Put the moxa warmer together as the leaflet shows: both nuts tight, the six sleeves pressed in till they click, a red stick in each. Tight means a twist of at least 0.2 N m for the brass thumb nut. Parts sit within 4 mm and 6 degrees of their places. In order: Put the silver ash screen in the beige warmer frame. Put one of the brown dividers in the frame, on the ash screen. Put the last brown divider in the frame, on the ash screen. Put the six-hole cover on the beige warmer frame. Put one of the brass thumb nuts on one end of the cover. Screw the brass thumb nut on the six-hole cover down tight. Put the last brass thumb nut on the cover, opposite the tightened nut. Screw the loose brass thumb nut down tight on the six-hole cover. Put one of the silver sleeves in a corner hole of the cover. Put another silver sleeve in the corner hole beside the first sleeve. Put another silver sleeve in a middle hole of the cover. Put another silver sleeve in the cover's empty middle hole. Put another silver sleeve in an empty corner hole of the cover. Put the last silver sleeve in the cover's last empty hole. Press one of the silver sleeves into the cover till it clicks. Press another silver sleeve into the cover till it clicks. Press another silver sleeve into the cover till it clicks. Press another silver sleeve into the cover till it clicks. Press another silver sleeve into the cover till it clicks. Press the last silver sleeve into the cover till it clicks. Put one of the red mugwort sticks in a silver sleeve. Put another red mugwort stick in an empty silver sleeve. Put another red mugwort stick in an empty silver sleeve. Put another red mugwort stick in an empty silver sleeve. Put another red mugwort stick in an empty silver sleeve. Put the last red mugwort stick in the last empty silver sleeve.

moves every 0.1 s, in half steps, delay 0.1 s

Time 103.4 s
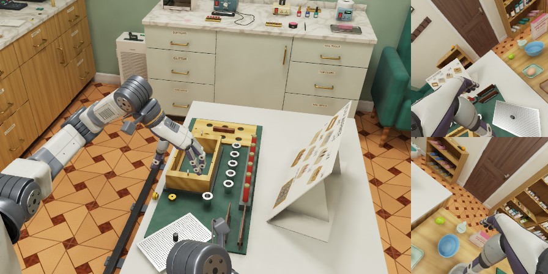C536 R523669334500600500599500483096t515488623i521606624m504606625r487607622l472604602e451643273 L482667445500600500401500517096t515512623i521394624m504394625r487393622l472396602e409669493

hold
R500494500 L500494500
R500480500e500482500 L500480500e500480500
R500464500e500464500 L500464500e500464500
R500456500e500456500 L500456500e500458500
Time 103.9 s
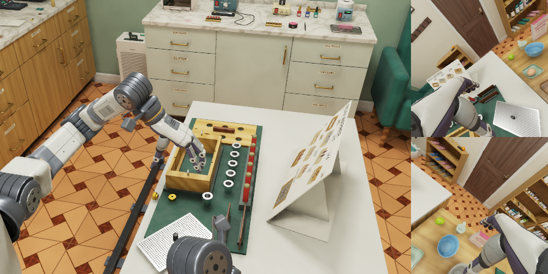C536 R523664334500600500599500483096t515488623i521606624m504606625r487607622l472604602e451639273 L482663445500600500401500517096t515512623i521394624m504394625r487393622l472396602e409665493

R498460499e500458500 L498460499e500460500
R500470500e501466498 L500470500e500470500
R500486500 L500488500
hold
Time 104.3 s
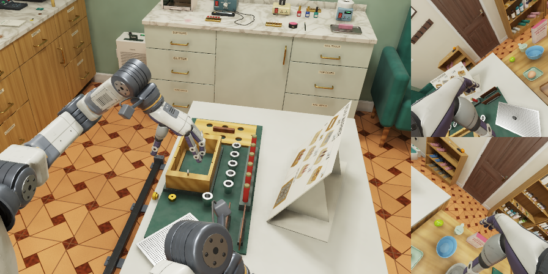C536 R523658334500600500599500483096t515488623i521606624m504606625r487607622l472604602e452632273 L482656445500600500401500517096t515512623i521394624m504394625r487393622l472396602e409659493

hold
hold
L500498500
R500500500
B500502499
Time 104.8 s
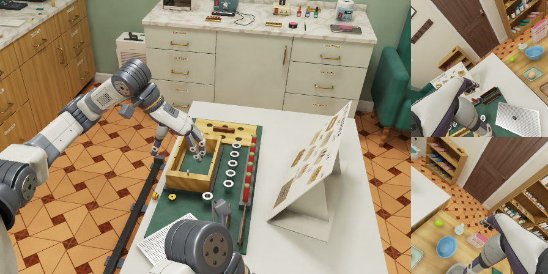C536 R523658334500600500599500483096t515488623i521606624m504606625r487607622l472604602e451633273 L482657445500600500401500517096t515512623i521394624m504394625r487393622l472396602e409659493

B500506498
B500511497
B500515496
B501519495
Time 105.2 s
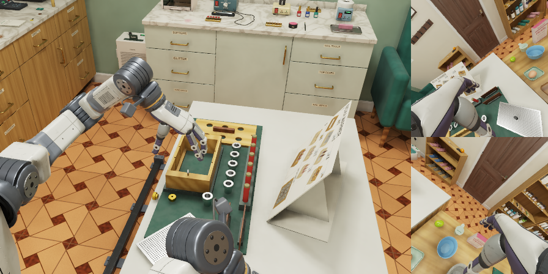C536 R523658336500600500598500482096t515488623i521606624m504606625r487607622l472604602e451633276 L484656448500600500402500518096t515512623i521394624m504394625r487393622l472396602e411659497

B501523494
B500528493
B500532492
B500535491
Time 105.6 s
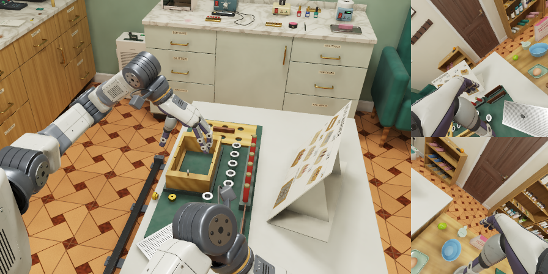C536 R525658345500600500598500480096t515488623i521606624m504606625r487607622l472604602e452633286 L488656457500600500402500520096t515512623i521394624m504394625r487393622l472396602e416659507

B500539489
B500543488
B499547487
B498550487
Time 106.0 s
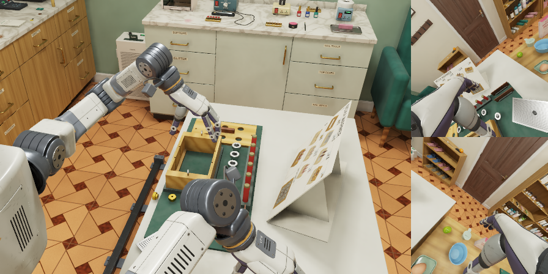C536 R528658357500600500597500477096t515488623i521606624m504606625r487607622l472604602e453633301 L494656471500600500403500523096t515512623i521394624m504394625r487393622l472396602e425659524

B498553486
B497557485
B496559484
B496561484
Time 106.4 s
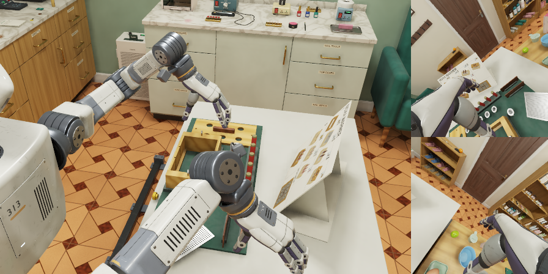C536 R531658374500600500596500472096t515488623i521606624m504606625r487607622l472604602e453633321 L502657490500600500404500528096t515512623i521394624m504394625r487393622l472396602e435659545

B495564483
B493566483
B492568482
B491570481
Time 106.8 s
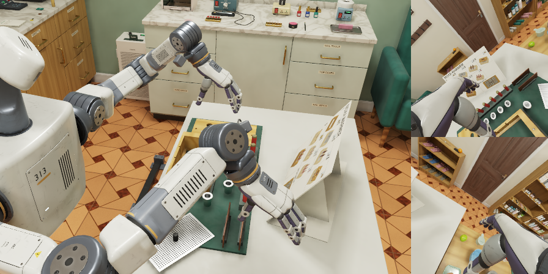C536 R534658395500600500595500467096t515488623i521606624m504606625r487607622l472604602e454633346 L512657511500600500405500533096t515512623i521394624m504394625r487393622l472396602e448659570

B490571481
B489573481
B488572481
B486573480
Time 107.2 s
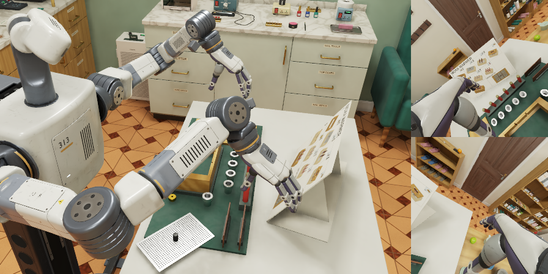C536 R537658417500600500592500462096t515488623i521606624m504606625r487607622l472604602e454633373 L522657535500600500408500538096t515512623i521394624m504394625r487393622l472396602e461659598

B485574480
B484574480
B483573480
B483572481
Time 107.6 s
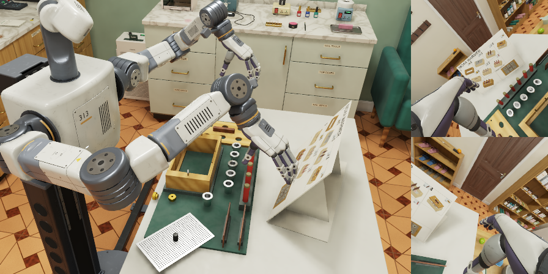C536 R539658441500600500590500456096t515488623i521606624m504606625r487607622l472604602e454633402 L531657559500600500410500544096t515512623i521394624m504394625r487393622l472396602e475659625

B481572481
B480570481
B480568481
B479566482
